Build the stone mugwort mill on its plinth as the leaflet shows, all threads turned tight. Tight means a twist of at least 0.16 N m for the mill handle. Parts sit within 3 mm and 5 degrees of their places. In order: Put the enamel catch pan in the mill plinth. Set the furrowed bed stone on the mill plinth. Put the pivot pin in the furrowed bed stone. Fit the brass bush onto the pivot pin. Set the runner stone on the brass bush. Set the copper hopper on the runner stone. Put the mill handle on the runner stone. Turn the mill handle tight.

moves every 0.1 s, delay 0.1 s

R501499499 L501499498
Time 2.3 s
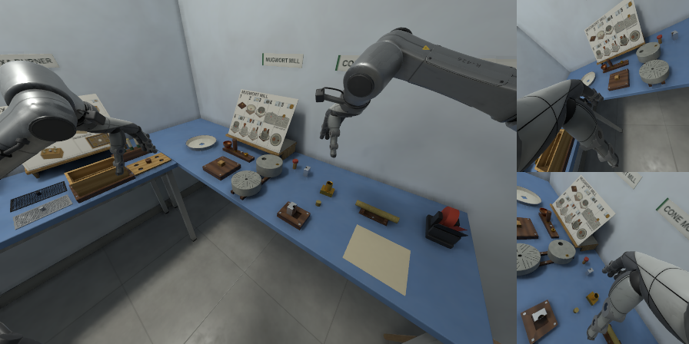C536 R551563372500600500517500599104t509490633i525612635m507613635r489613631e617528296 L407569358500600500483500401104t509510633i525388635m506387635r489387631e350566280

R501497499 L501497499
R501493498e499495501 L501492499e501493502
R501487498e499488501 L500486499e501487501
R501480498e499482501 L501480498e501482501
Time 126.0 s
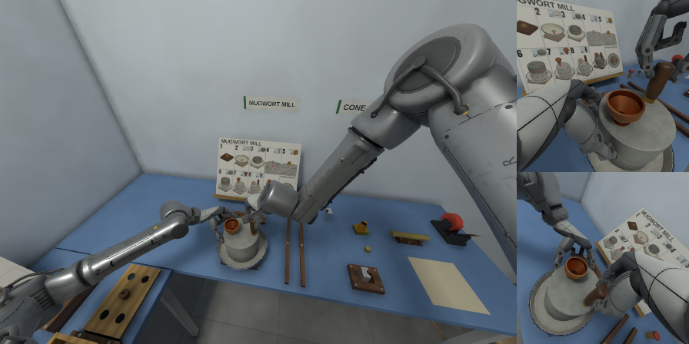C536 R493630350499600500468500595020t515530634i525567635m507565634r489546560e559512314 L467653358557579477458503409081t510501634i525397635m507411635r489455566e371614280

Rt500519494e495504502 Lt497494500
Rt500520494i499491497m500496499 Lt497493500i501503501
Rt500522494i499490497 Lt497493500
R499499498501500500500t501526491i498488496m499493497 Lt496493500
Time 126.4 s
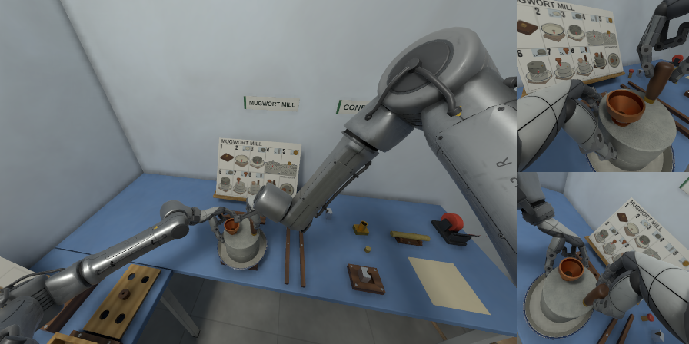C536 R493630349499600500473500596020t515531634i526567635m507565634r489546560e558512314 L467654358557579477458503409081t510501634i526397636m507411635r489455566e370614279

R499499498501501500500t502532488i497485495m499491496e500503501 Lt496493500
R499500499500503500500t502532487i497484494m499490495e502508503 Lt496493500r500500499
R499500499500507500500t502533487i497483494m500489496e500507503 Lt496493500
R499500499500512500500t502533487 Lt496494500r500500499
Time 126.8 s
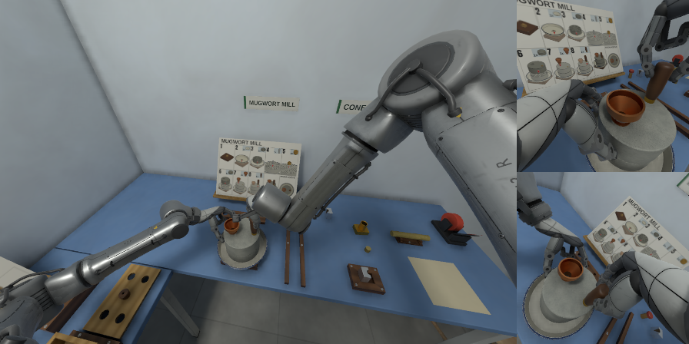C536 R493630349499600500479500598019t515531634i525567635m506565634r489546560e558513315 L467653358557579477458503409081t510501634i526397636m507411635r489455566e370614279

R499499498501518500500t502533487e487504502 Lt496494500r500500498
R498500498501523500500t502534487e489512505 Lt496495501i500502500m501502500
R498500499500526499500t502534487 Lt497496501i500501500m501501500
R499500499500528499500t502534487i498483494 Lt498498500r500500501
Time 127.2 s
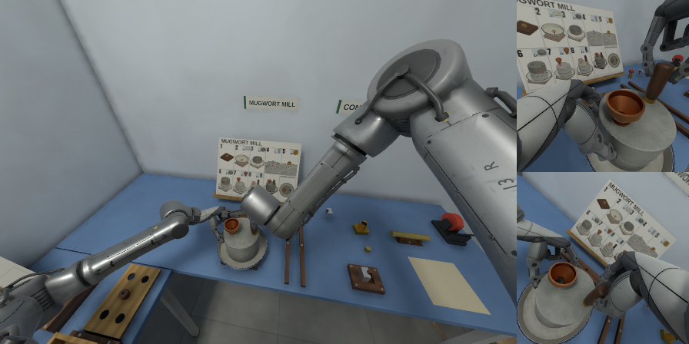C536 R493629349499600500507500600019t515531634i525567635m507565634r489546560e555515316 L467653358557579477458503409081t510501634i526397636m507411635r489455564e370614280

R498500499500528500500t502534487 Lt497494500i501502500m500502499
R498500499500528500500t502534486 Lt497493500i501503500m500503499
R499500499501525500500t502534486i497485494e487515504 Lt497493500i501504500m500504499
R499500499501521499500t502534486e499524508 Lt497493501
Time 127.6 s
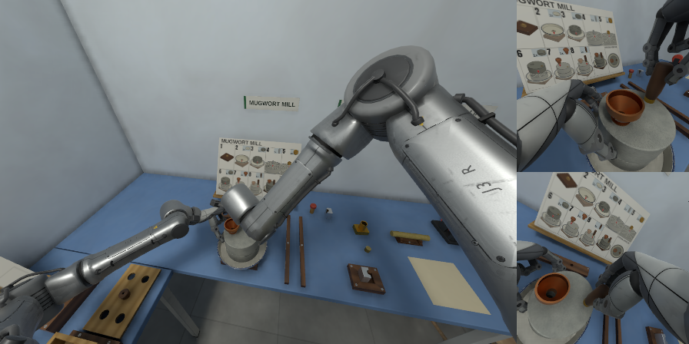C536 R493629349500600500546500589019t515531634i526566635m507566635r489546560e546517316 L468653358557579477458503409081t510501634i526397635m507411635r489455565e371614280

R500499500500516500500t502534486m499487494e504526509 Lt497493501i500504501r500500499
R500499499500512500500t502534487 Lt497495500i500503501m501502500
Rt502533487i498486495 Lt497496500i500502501
R500499499500502500500t502533487 Lt496495500i500503500m500502500
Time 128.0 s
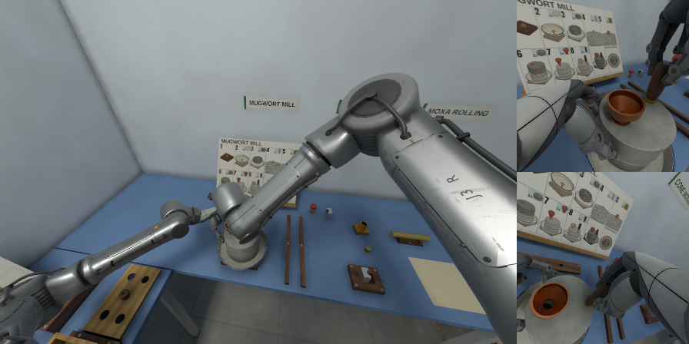C536 R493630349500600500564500577019t515532634i526565635m507567635r489546560e546525318 L468653358557579477458503409080t510500634i526397636m507412635r489455564e371614279

Rt501533487m499485493 Lt496496500m500502500
Rt501533487 Lt497497500i500503500
Rt501533487 L501499499t497498500i500502500m500501500r500500501
Rt501533487 Lt497497500
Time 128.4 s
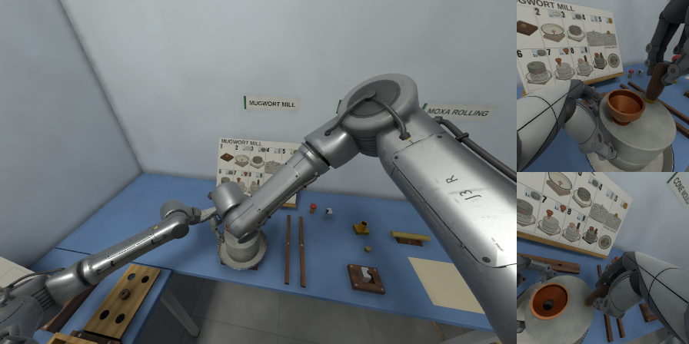C536 R493630349500600500564500577018t516532634i527565635m506567635r489546560e546525319 L468653358557579477458503409080t510501634i526397635m507412635r489455564e371614280

Rt501533487 Lt497497500
Rt501533487 Lt498496500i501503501m500502500r500500501
Rt501533487 L501499499t498496500
Rt501533487 Lt498497500
Rt501533487 Lt497497500i500503500
Rt501533487 Lt497497500
Rt501531488 Lt498497500
Rt500516495i498494498m500493497 Lt499499500i500501500m500501500
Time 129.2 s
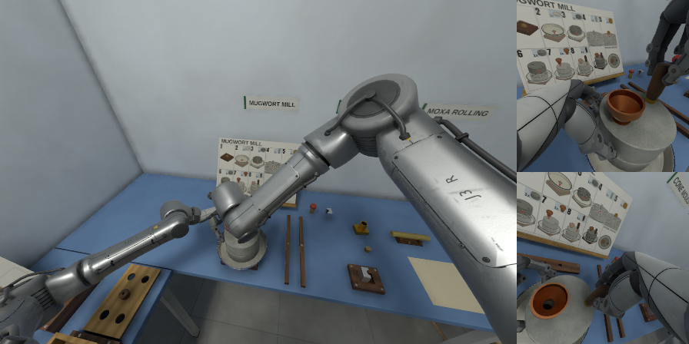C536 R493630349500600500564500577018t516532634i527565635m506567635r489546560e546525319 L467653359557579477458503409079t510500634i526397635m507413635r489455566e371614280

R500498499t500499500i500501500m500499500 Lt500500501i500500501m500499500
Rm500501500 Lt500501500i500499500
Li500499500
Rt500501500i500501500m500501500 Lt500501500i500499500m500498500
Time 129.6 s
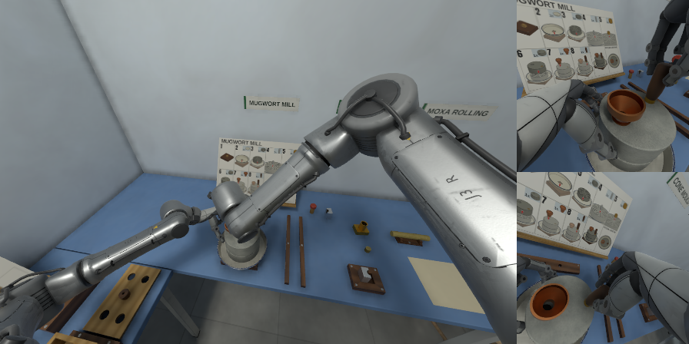C536 R493630349500600500564500577022t515529634i527567635m506569635r489546560e546525318 L468653358557579477458503409081t510501634i526396635m507412635r489455566e371614280

Rt500499500i500502500m500501500 Lt500502500i500498500m500498500
Rt499496500i500506500m500505500r500499501 Lt499505500i500495500m500494500r500500501
Rt499493499i500509500m501509499r500498505 Lt499507499m500488500r500501503
Rt499494500i499509501m501509500r500499506 Lt499506499m500482500r500501504
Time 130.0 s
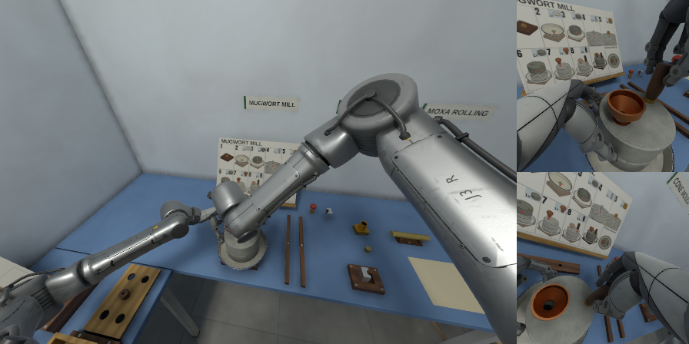C536 R493629349500600500564500577032t514525634i527573635m506574635r489545562e546525318 L468653358557579477458503409093t509507634i526391635m507405635r489456567e371614280

Ri499506500m501505500r500499506 Li499497500m500483500r500501504
Rr500499506
hold
hold
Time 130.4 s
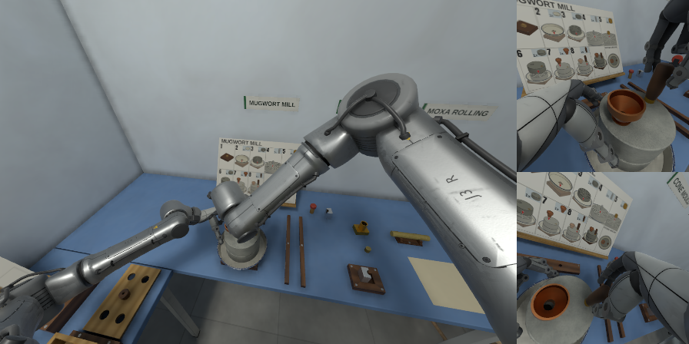C536 R493629349500600500564500577041t514522634i526579635m507579635r489544570e546525318 L468653358557579477458503409104t509510633i525388635m507388635r489457571e371614280

R502499498500499500500r500500501
R503499498500498500500
R503499498500496500500
R503499498500491500500
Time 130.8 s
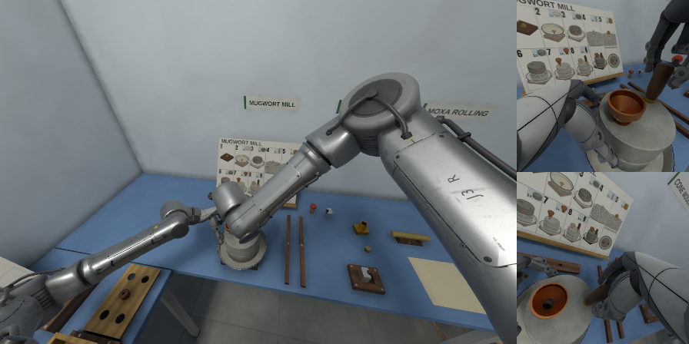C536 R493629349500600500562500579041t514522634i526579635m507579635r489544571e547525318 L468653358557579477458503409104t509510633i525388635m507388635r489457571e371614280

R502499498501482500500
R502499499501474500500
R501499499500468500500e524495499
R501499499500464501500
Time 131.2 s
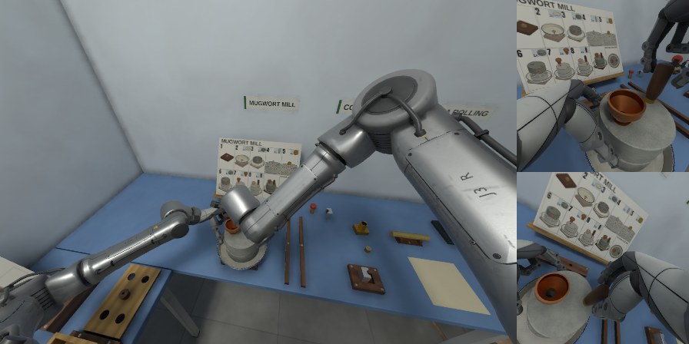C536 R493629349500600501530499595041t514522634i526579635m507579635r489544571e555523318 L468653358557579477458503409104t509510633i525388635m507388635r489457571e371614280

R501499499500463501500
R502499499500465501500e532501498
R501499498500471501500
R501499498500480501500
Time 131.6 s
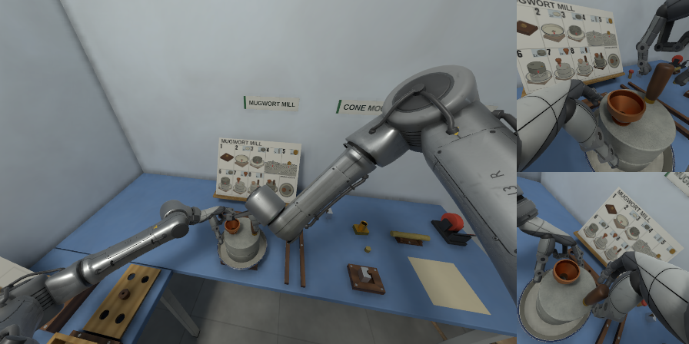C536 R493629349500600501485499599041t514522634i526579635m507579635r489544571e565523318 L467653358557579477458503409104t509510633i525388635m507388635r489457571e370614280

R501500499500490500500
hold
hold
hold
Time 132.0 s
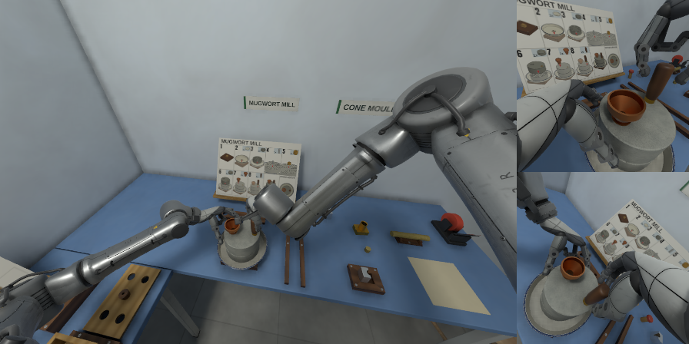C536 R493630349500600501471500596041t514522634i526579635m507579635r489544571e570523317 L467653358557579477458503409104t509510633i525388635m507388635r489457571e370614279

Rt501503500i500498500m500497500 Lt501494501i500505501m500503500
Rt501507500i500494500m500493500 Lt501493501i500507501m500505500
Rt502509500i500491500m500491500 Lt501494500m500505500
Rt500502500i500499500m500499500 Lt501496500i500503500m500505500
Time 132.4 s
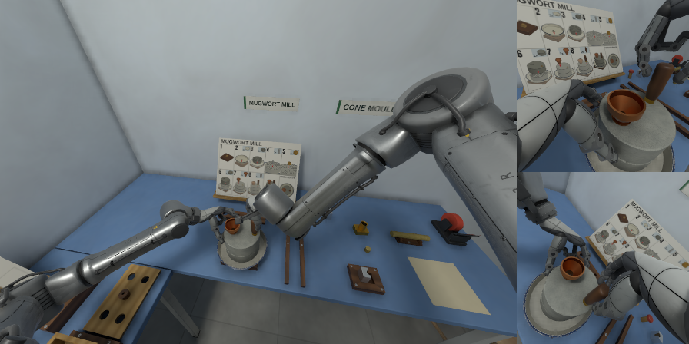C536 R493630349500600501472500596029t515528634i526573635m507573635r489544571e570523317 L467653358557579477458503409094t510503634i525394636m507392635r489457571e370614280

Rt501511497i499495499m500495498r500500499 Lt501496500i500503500m500505500
Rt500501500i500498500m500497500r500500501 Lt501495500i500503499m500505500
Rt499497501i500497501m500496501r500500501 Lt500498500i500501500m500505500
Rt500503500i500499500m500499500 Lt500501500i500498500m500505500
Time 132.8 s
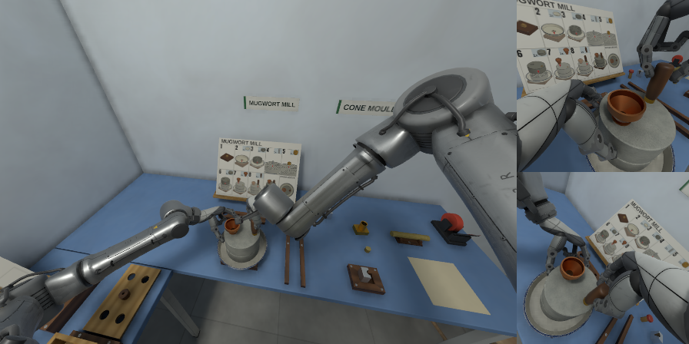C536 R493630349500600501472499596024t515530634i526570635m507570635r489544571e570523317 L467653358557579477458503409087t510500634i525397635m507399635r489457571e370614280

Rt501517495i499494498m500494497r500500497 Lt500501500m500505500
Rt502521494i499492497m500493496 Lm500505500
Rt501518494i499491497m499492496r500500497 Lm500505500
Rt501519494r500500497 Lm500505500
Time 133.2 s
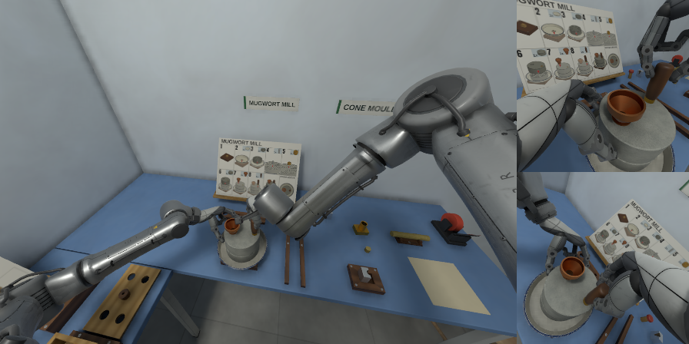C536 R493630349500600501472500596020t516533633i526570635m507569634r489544569e570523317 L467653358557579477458503409086t510502633i525395636m507404635r489457571e370614280

Rt502521493i498488497m499490497r500500497 Lm500505500
Rt501522493m500490497r500500497 Lm500505500
Rt502523492i498487496r500501497 Lm500505500
Rt502523492m500490496r500501497 Lm500505500
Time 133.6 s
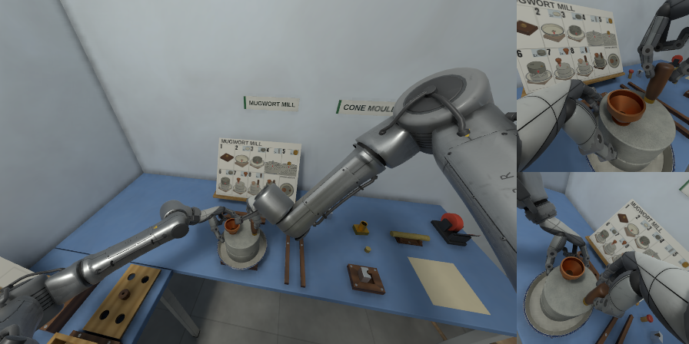C536 R493630349500600501472499596019t516533634i526569635m506567634r489544565e570523317 L467653358557579477458503409083t510502633i525395636m507411635r489457571e370614280

Rt501522492i498488496m500491496r500501497 Lt500498500m500501500
Rt501521493r500501497 Lt500490501i500504501m500503499r500500499
Rt501521494i498489497m500492497 Lt500490501r500500498
Rt501521493r500501499 Lt500491501m500504499
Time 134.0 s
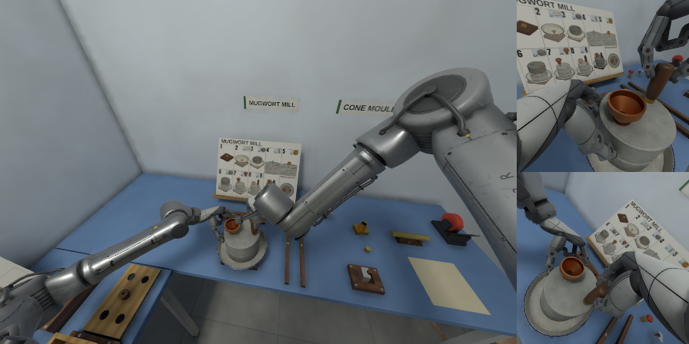C536 R493630349500600501472499596019t516533634i526569635m506567634r489545561e570523317 L467653358557579477458503409079t510499634i525396636m507412635r489457570e370614279

Rt501520493 Lt500493501r500499498
Rt500519494i498490497 Lt500493501i500503500
Rt500518495m500493498 Lt500493500
Rt500517495 Lt500493500i500502500
Rt500517495 Lt499493500
R501499499500501500500t501525490i498487495m500490495 Lt499494500
R500499499500502501500t502531487i498484494m500487494 Lt499494500m500502500r500500499
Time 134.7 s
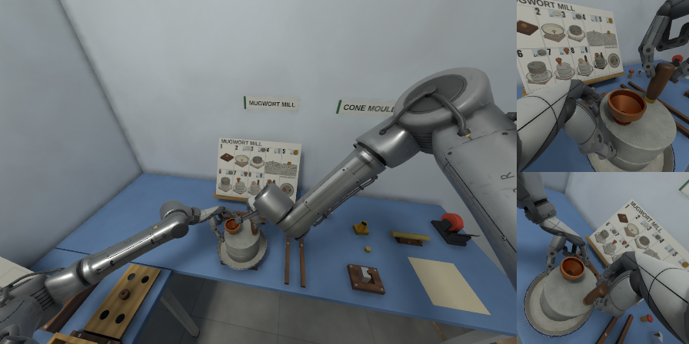C536 R493630349500600501472500596020t516533634i526569635m506567635r489546560e570523317 L467653358557579477458503409077t511498634i525397636m506413635r489456568e370614280

R500499499500505501500t502532487i498482494m500486494 Lt499493500i500503500m500503500
R501499498500508500500t502532487i497483494 Lt499492500r500500498
R501499498500512500500t502532487 Lt499492501m500504500r500500497
R500499499500517500500t502533487e482499502 Lt499494500m500503500
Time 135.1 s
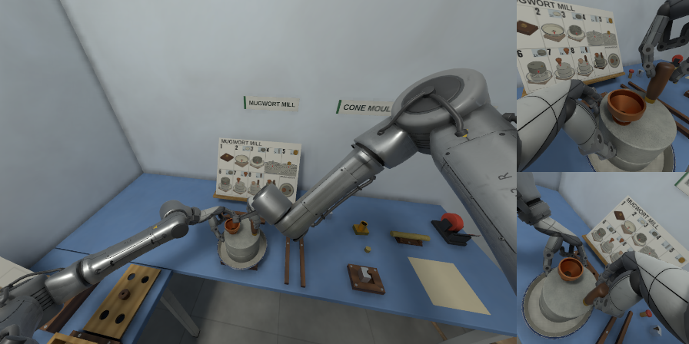C536 R493630349500600500481500598019t516533634i526568635m507567635r489546560e568523317 L467653358557579477458503409076t511498634i525398636m506414635r489456566e370614279

R500499499500522500500t502533487 Lt498497500i501501500m501502500
R500499499500524500500t502533486 Lt498498500i501500500m501501500
R500499499500523500500t502533486m499488495e476500501 Lt499498500r500500501
R499499499500521500500t502533486m499490496 Lt499499500r500500502
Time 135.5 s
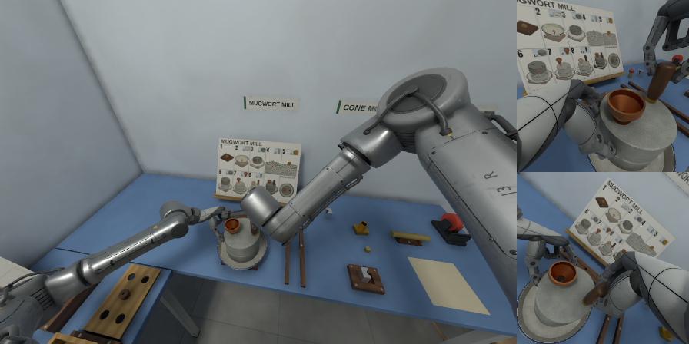C536 R494630349499600500507500600018t516532634i526568635m507564634r489546560e562523318 L467654359557579477458503409075t511497634i526398635m507414635r489456564e370614280

R498499500501518499500t502533487i497483494m499493497 Lt499499500m501500500r500500503
R498499500501514499500t502533487i497482494 Lt499499500r500500503
R498499500500510500500t502533487m500498499 Lt499499500
Rt502532486i497481493 Lm500501500r500501502
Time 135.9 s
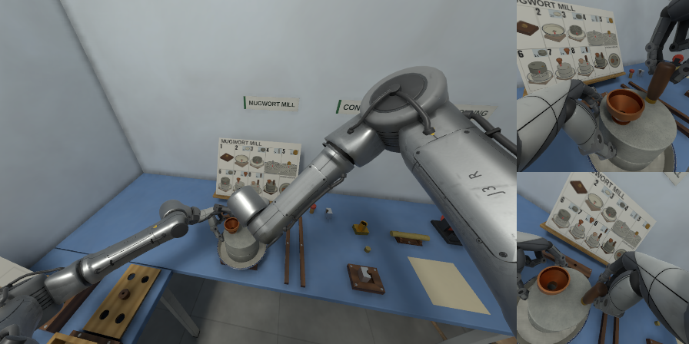C536 R494629348500600500534500594014t516534634i526569635m506559632r489546560e554523319 L467653359557579477458503409077t511498634i526397635m506413635r489456568e370614280

Rt501531486i497479492 Li500500501
Rt501531486 Li500500501
Rt501531487m501500500 Li500501500m501500500r500500501
Rt500517494i497488496m500500501 Lt500499500i500501499m501500500
Rt500502500i499499500m499500500 Lt500499500m501500500r500500499
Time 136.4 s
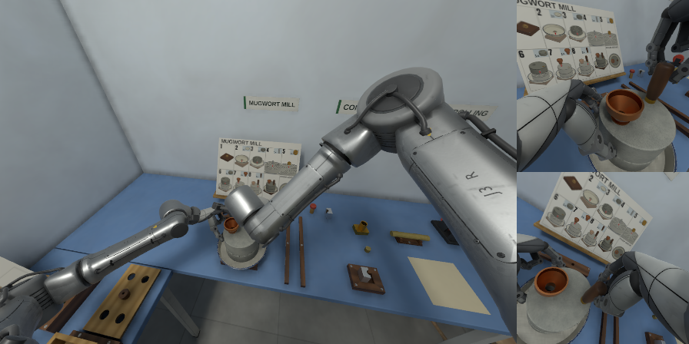C536 R494629348500600500536500593013t516535633i527570636m507558632r489546560e554523318 L467653359557579477458504409078t510499633i525396636m506413635r489457570e370614280

R498498501t500499500i500501500m499500500 Lt500501500i500499500m500499500r500500499
Rm500501500
Rt500501499m501502500 Lt500501500i500499501m500499500
Rt500500499i500501500 Lt500501500i500499500m500499500
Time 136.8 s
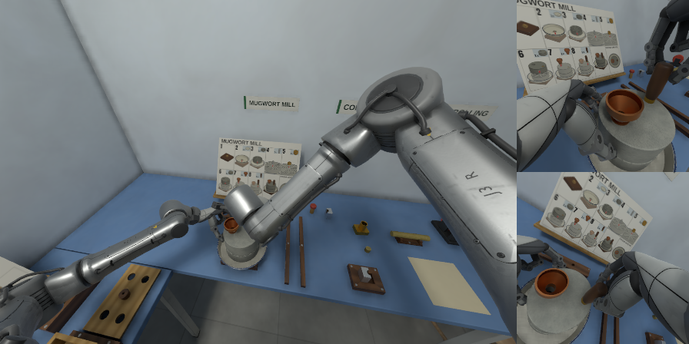C536 R494629349500600500536500593017t516532634i527572636m505559632r489546560e554523318 L467653359557579477458503409081t510500633i525395635m505412635r489457569e370614280

Rt500497500i500504500m500506500 Lt499505500i500499501m501495500
Rt499492500i499508499m500515501r500498505 Lt499508500i500496500m501487500r500500501
Rt498490500i499508499m501521502r500499506 Lt499510499i500496500m502479500r500500502
Rt499493500i499504500m501518502r500499506 Lt499505499i500496499m501480500
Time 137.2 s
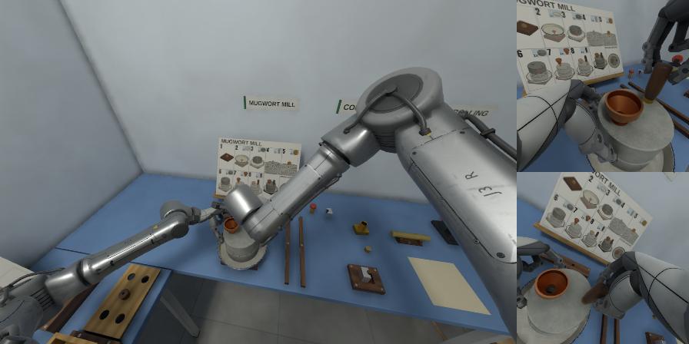C536 R493629349500600500536500593031t515527634i527578635m506571633r489545563e554523318 L468653358557579477458503409096t509508633i525391636m506402635r489457569e370614280

Ri499500501m501506502r500499506 Lt500501500m501489500
R501499499t501504501i499498500m500498501r500499505 Lm500497500
R498498500t501508501i500495500m500493501
R495498502t502510500i500493499m500491500 L501499498
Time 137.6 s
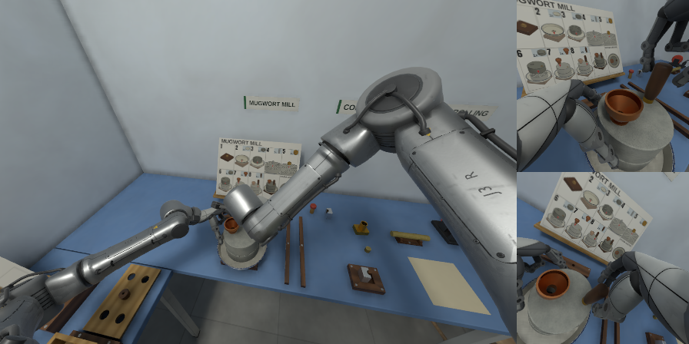C536 R493629349500600500536500593041t514523634i525580636m507581635r489544570e554523318 L468653358557579477458503409104t509511633i525389635m507387635r489457571e371614280

Rt501506500i500490500m500490500
Rt500499500m500496500 L500498499
Rt500507498i500499500m500499499r500500499 L496497502
Rt502520493i499495497m499494496r500500497 L492495505
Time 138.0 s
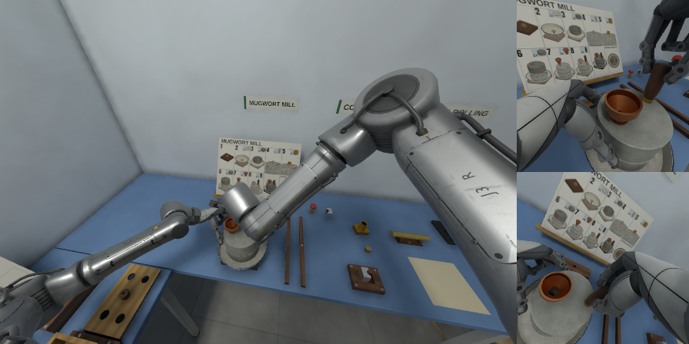C536 R492629350500600500536500593025t515530634i525569635m507571635r489544571e553523318 L467653358557579477458503409104t509511633i525389635m507387635r489457571e370614280

Rt503531488i498490496m499488494 L489489506
Rt503529488i498489496m499487494r500500497 L486482505
R501498499501501500500t503529488i498488496m500485494r500500497 L479473501503501503500
R501498499501503500500t502529489r500500497 L473468495507503506500
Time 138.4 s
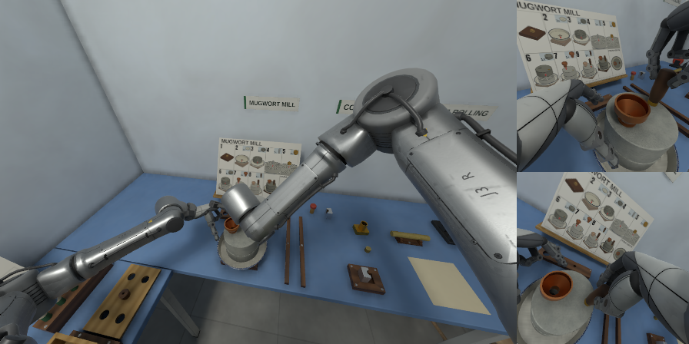C536 R492629350500600500536500593019t516535633i525569634m506571634r489544568e553523318 L461648361557579477458504409104t509511633i525389635m507387635r489457571e365607280

R501498498500503500500t502529488r500500497 L471471486511506509500
R501498498500502500500t502529488r500501497 L471476480513507510500
Rt502529488r500501497 L472480477513507511500
Rt502529488r500501497 L473481477513507511500
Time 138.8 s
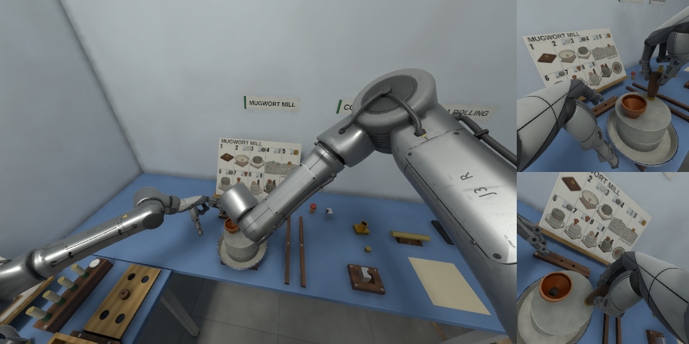C536 R492629349500600500539500592019t516535633i525568634m507571634r489544564e552524318 L450637357546588486451512414104t509511633i525389635m507387635r489457571e357596274

Rt502529488r500501498 L475482479512506510500
Rt502529488 L479485481511505509500
Rt502529488r500502499 L484489485508505507500
R501499499500501500500t502529488r500501499 L490492489505504505500
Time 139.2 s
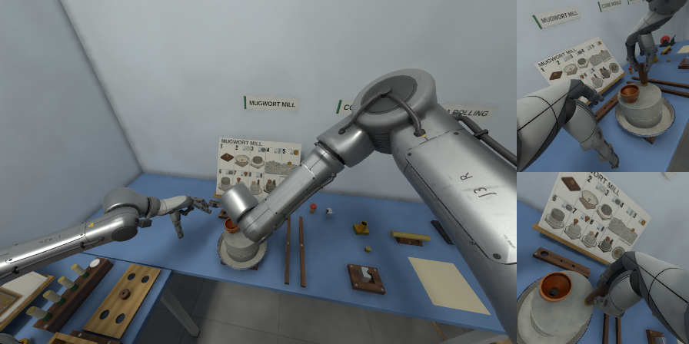C536 R492629349500600500539500592019t516535633i525568634m507571634r489546561e552524319 L437630348530595501441520422104t509511633i525389635m507387635r489457571e347579262

Rt502529488i499488496 L494495494503502503500
Rt502529488 L497497496
Rt501529488m499484494
Rt501529489 L500499498
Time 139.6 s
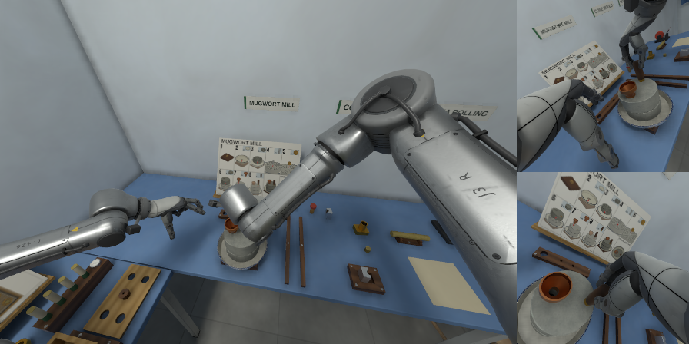C536 R492629350500600500540500592019t516535633i526568634m507571634r489547560e552524319 L434628346526596504438520424104t509511633i525389635m507387635r489457571e346575260

Rt501529489
Rt501529489
Rt501521493i498492498m499489496
R501498499t500506498i499498499m500496499
Rt500500499i500501500m501500500
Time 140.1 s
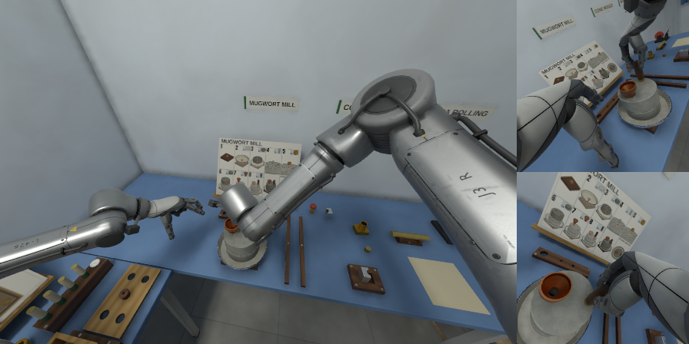C536 R492629349500600500540500592020t516534634i525568634m507572635r489547560e552524319 L434628346526596504438520424104t509511633i525389635m507387635r489457571e346575260

R501498499t500500499m500501500
Rt500500499i500501500
Ri500501500m500501500
Rt500498500i500503500m500503500
Rt499491501i500508501m500507500r500498504
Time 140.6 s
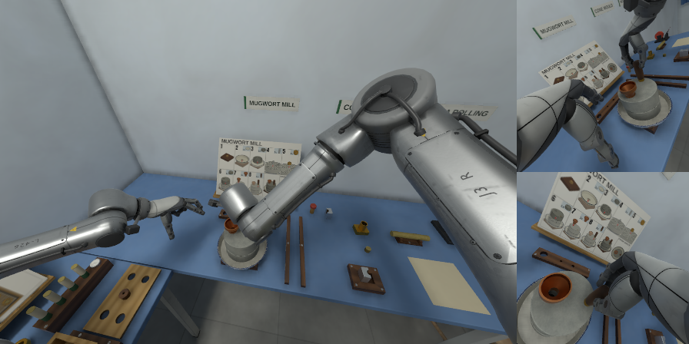C536 R492629349500600500540500592024t516532633i526570634m507573635r489547560e552523319 L434628346526596504438520424104t509511633i525389635m507387635r489457571e346575260

Rt498489501i500508501r500497507
Rt499493501r500497507
R501496499t500498500r500499506
R501488499t500497500i500505500m500503500r500500504e499490497
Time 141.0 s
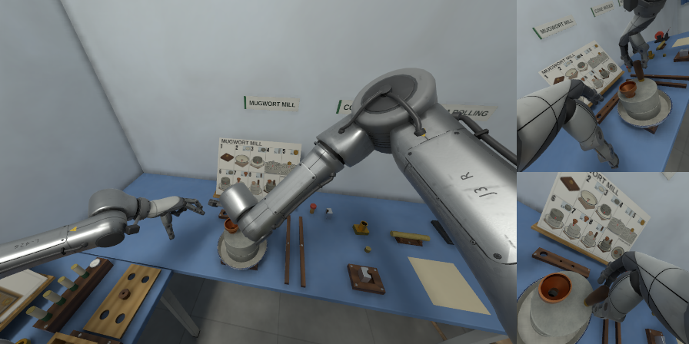C536 R492628349500600500540500592041t514522634i526578635m507580635r489543567e552523318 L434628346526596504438520424104t509511633i525389635m507387635r489457571e346575260

R504479498501498500500t499494500i500508500m500507500
R512471497501495500500t499491500i500509500m500509500
R523472497502491500500m500505500r500500501
R534482497503486500500m500502500
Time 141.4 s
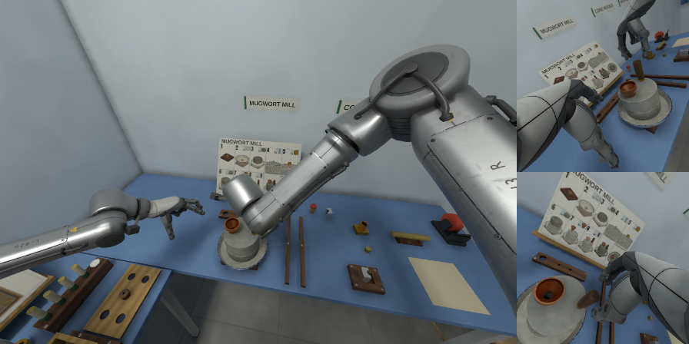C536 R497618349500600502533498594058t513514634i526588635m507588635r489543571e560514315 L434628346527596504438520424104t509511633i525389635m507387635r489457571e346575260

R541492496503482500500t500499500e551492490
R544495496503481500500e556496487
R543495496504482500500e558501485
R543495495504482500500e560504481
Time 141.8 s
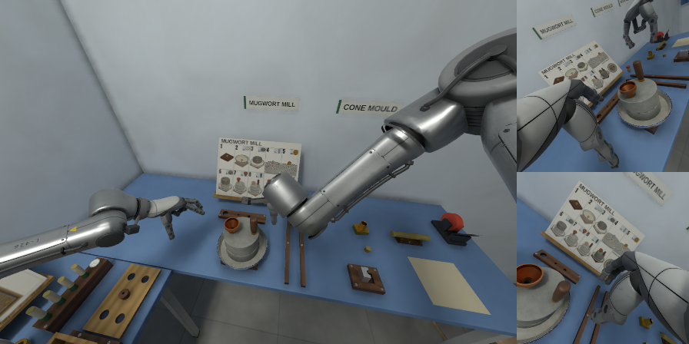C536 R514615348499600508506492600060t512513634i526588635m507588635r489543571e583512310 L434628346527596504438520424104t509511633i525389635m507387635r489457571e346575260

R542496494503482500500e559505476
R539497495503483500500e554506474
R534497496503486500500
R525497497502489500500
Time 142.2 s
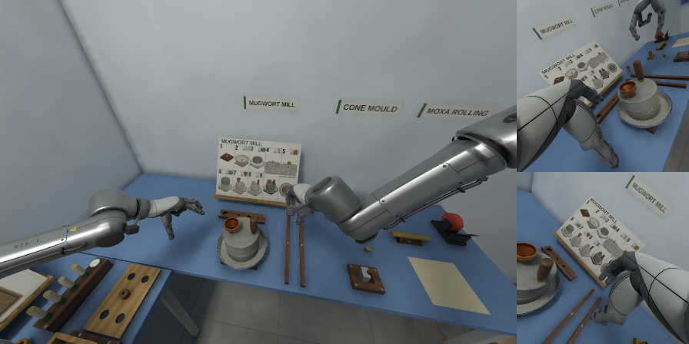C536 R530613347497599513481487597060t512513634i526588635m507588635r489543571e606514299 L433628346526596504438520424104t509511633i525389635m507387635r489457571e345575260

R517498498501492500500
R511498499501496500500
R506499499501498500500
R503499499
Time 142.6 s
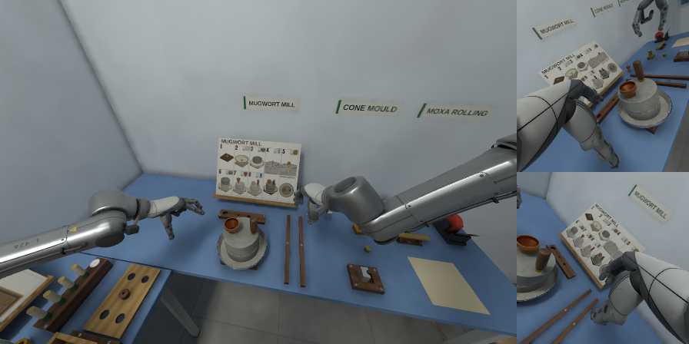C536 R535613347496599514473486595060t512513634i526588635m507588635r489543571e614516294 L433628346526596504438520424104t509511633i525389635m507387635r489457571e345575260

hold
hold
L504500502499502500500t500498501i501500500m500502500
L508502507497503499500t501494501i500503500m500505500
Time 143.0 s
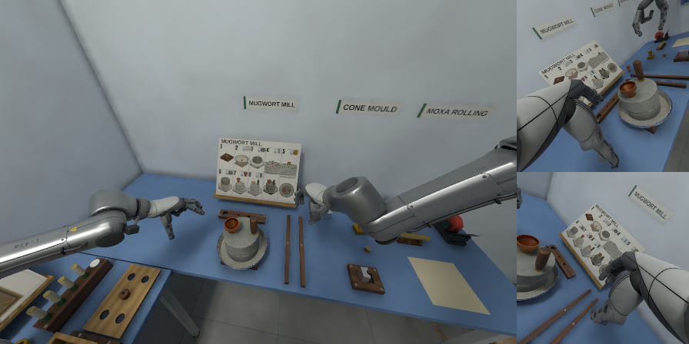C535 R535613347496599514473486595060t512513634i526588635m507588635r489543571e614516294 L434629347526596503437520425104t509510633i525389635m507387635r489457571e346575261

R501500499 L512504514495505498500t501495501i500504500m500505500
L516506519493507498500m500505500
L520507523491509497500t500499500i500498498m500505500
L523508527490510497500i501496498m500505500
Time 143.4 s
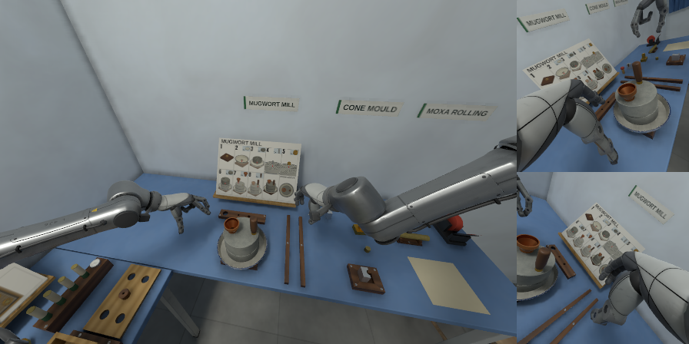C536 R535613347496599514473486595060t512513634i526588635m507588635r489543571e614516294 L440632354530595490430514430093t509505635i525397638m507394635r489457571e351578275

L525508528489511496500t500504499i501493498m500505500
L526508528489511496500t499506499i501491498m500505500
L526509528489511496500i500491498m500505500
L525509528489511497500m500505500
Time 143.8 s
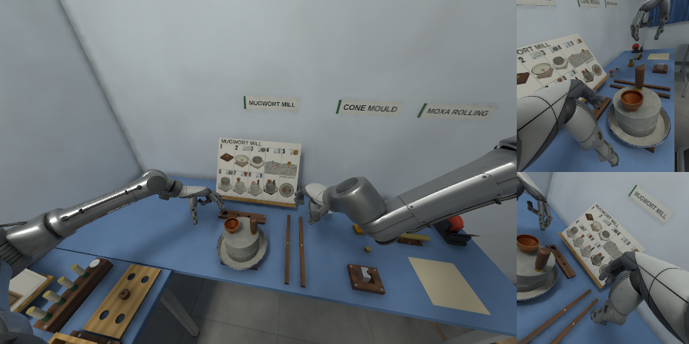C536 R535613347496599514473486595060t512513634i526588635m507588635r489543571e614516293 L450635364532590472421509439098t509509633i526391636m507400635r489457571e360587291

L525509528490511497500m500505500
L525510526490510497500m500505500
L524513520491509497500m500505500
L521517513493507498500m500505500
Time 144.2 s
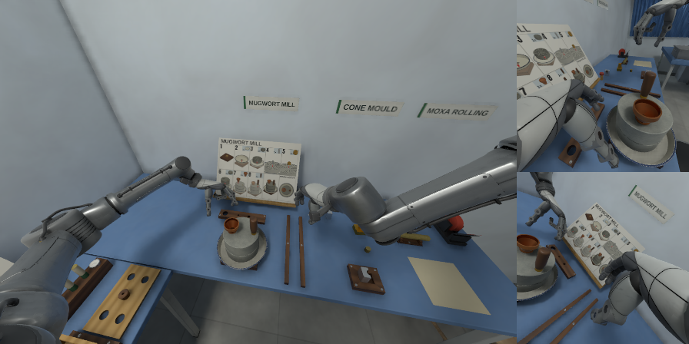C536 R535613346496599514473486595060t512513634i526588635m507588635r489543571e614516293 L461641376530581450411504454096t509510633i525390636m507407635r489457571e385595313

L515521503496504499500m500505500
L510523493499502500500m500505500
L506521489m500505500
L504517489m500505500
